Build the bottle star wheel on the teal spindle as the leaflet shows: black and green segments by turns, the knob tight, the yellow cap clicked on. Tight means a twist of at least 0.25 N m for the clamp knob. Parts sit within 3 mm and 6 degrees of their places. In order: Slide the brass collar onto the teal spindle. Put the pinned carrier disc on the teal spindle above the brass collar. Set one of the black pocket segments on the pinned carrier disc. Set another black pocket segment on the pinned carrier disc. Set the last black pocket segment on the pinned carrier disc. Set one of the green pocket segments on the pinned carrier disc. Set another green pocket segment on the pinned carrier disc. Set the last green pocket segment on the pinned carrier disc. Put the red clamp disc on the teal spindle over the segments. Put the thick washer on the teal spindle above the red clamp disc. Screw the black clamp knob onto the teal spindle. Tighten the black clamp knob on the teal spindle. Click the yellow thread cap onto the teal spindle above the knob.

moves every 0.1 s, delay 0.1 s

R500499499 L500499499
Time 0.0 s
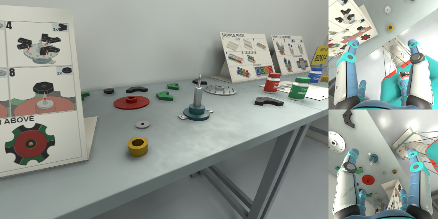C524 R541464329500600500420500441126t500427623i572500623m500572623r428500623e605423298 L472465291500600500580500559126t500573623i573500623m500427623r427500623e422435245 E463524

R501497499 L500497499
R501492499e499488494 L501492499e501493500
R501486499e497477490 L501485499e501486499
R500480498e497472489 L501480499e501481499
R500476499e496471490 L500476499e502478498
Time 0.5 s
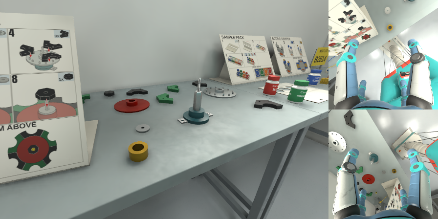C524 R541463329500600499419500441126t500427623i572500623m500572623r428500623e604422296 L472464291500600500580500559126t500573623i573500623m500427623r427500623e422436244 E463524

R500473500e495470490 L501473500e503476498
R500475500e496472492 L501476500e502478499
R501478499e498474494 L501479499e500480499
R501478499e498474494 L500478499e500479499
R500477500e497474495 L500477499e500479499
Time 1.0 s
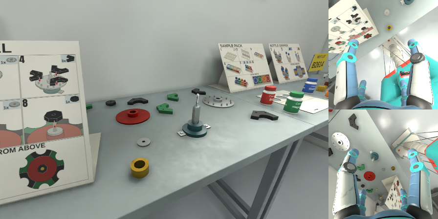C524 R541462329500600499419500441126t500427623i572500623m500572623r428500623e602418291 L472463291500600500580500559126t500573623i573500623m500427623r427500623e423435244 E463524

R500477500e497475495 L500478499e500479499
R500479499e498476495 L500479500e500480499
R500479499e498476496 L500479500e500480500
R501478499e498475496 L501478499e500479500
R501478499e498475496 L501478499e500479500
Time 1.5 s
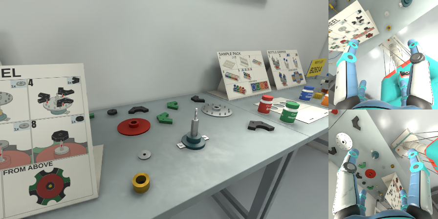C524 R540462329500600499419500441126t500427623i572500623m500572623r428500623e600416289 L472463292500600500580500559126t500573623i573500623m500427623r427500623e423435243 E463524

R500479499e497475496 L501478499e500479500
R500478500e496475495 L500478500e500479499
R500480500e496476495 L500480500e500480499
R500484499e498477496 L500484499e498483500
R501491499e498483496 L501491499e497489501
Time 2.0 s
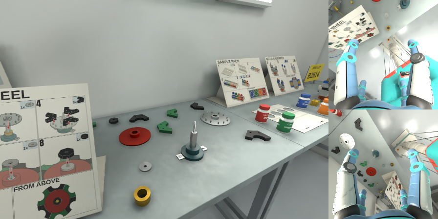C524 R540463329500600499419500441126t500427623i572500623m500572623r428500623e599414286 L472464292500600500580500559126t500573623i573500623m500427623r427500623e423435243 E463524

Re498492497
hold
hold
R500497499 L500497499
hold
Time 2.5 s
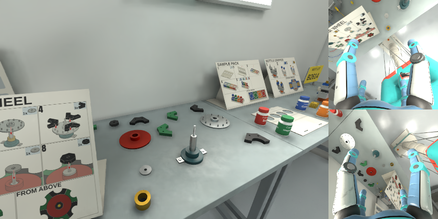C524 R541464329500600499419500441126t500427623i572500623m500572623r428500623e598412285 L472466292500600500580500559126t500573623i573500623m500427623r427500623e423435243 E463524

B500500499
B500500494
B500500487
B500500479
B499499472
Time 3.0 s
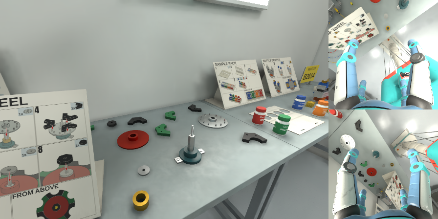C524 R540464329500600499419500441126t500427623i572500623m500572623r428500623e598412285 L472465292500600500580500559126t500573623i573500623m500427623r427500623e423435242 E463524

R502499498 B499498465
R502499499 L502499500 B499497459
B500496453
B500495448
B499494443
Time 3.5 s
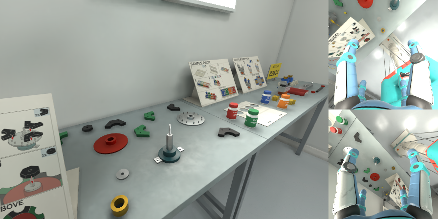C524 R541464329500600499419500441126t500427623i572500623m500572623r428500623e597412287 L472465292500600500580500559126t500573623i573500623m500427623r427500623e423435242 E463524

B499492438
L501498499 B499490433
R501499500 B499489430
R501499500 B499487426
B499485423
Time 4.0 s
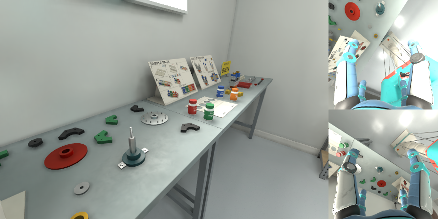C524 R541464329500600499419500441126t500427623i572500623m500572623r428500623e596412288 L472465292500600500580500559126t500573623i573500623m500427623r427500623e422435241 E463524

B499482421
B500480419
B501478416
R501499500 L501499500 B502476414
B503474418
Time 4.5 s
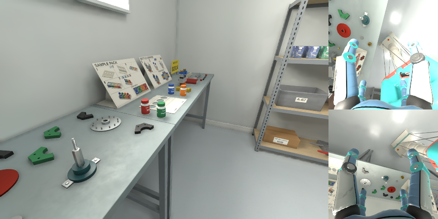C524 R541464329500600499419500441126t500427623i572500623m500572623r428500623e596412288 L472465292500600500580500559126t500573623i573500623m500427623r427500623e422435240 E463524

B503471424
B503469428
B503467433
B503465434
B503463436
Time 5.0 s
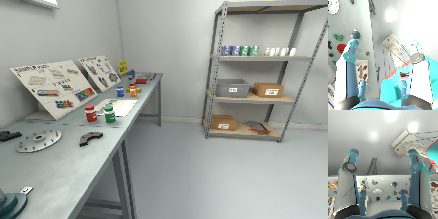C524 R541464329500600499419500441126t500427623i572500623m500572623r428500623e597412288 L472465292500600500580500559126t500573623i573500623m500427623r427500623e423435240 E463524

B502460446
R499499501 B501458453
B501457454
B500455456
B500453465
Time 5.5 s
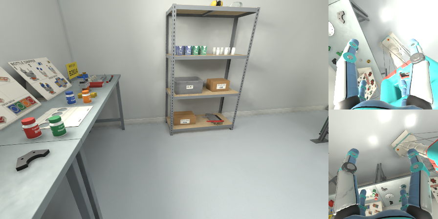C524 R541464329500600500419500441126t500427623i572500623m500572623r428500623e597412287 L472465292500600500580500559126t500573623i573500623m500427623r427500623e423435242 E463524

B499452468
B499450473
B499449481
B499448486
B498447493
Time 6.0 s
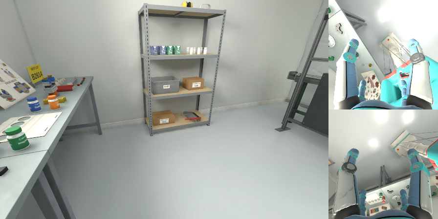C524 R541464329500600500419500441126t500427623i572500623m500572623r428500623e598412286 L472465292500600500580500559126t500573623i573500623m500427623r427500623e423435243 E463524

B497446501
hold
R501498498
hold
hold
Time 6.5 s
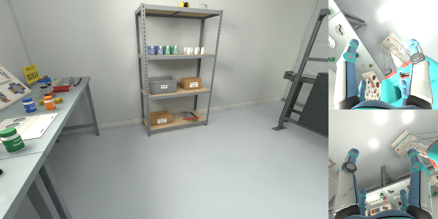C524 R541464330500600500419500441126t500427623i572500623m500572623r428500623e598412285 L472465292500600500580500559126t500573623i573500623m500427623r427500623e423435244 E463524

L499499500
hold
hold
hold
hold
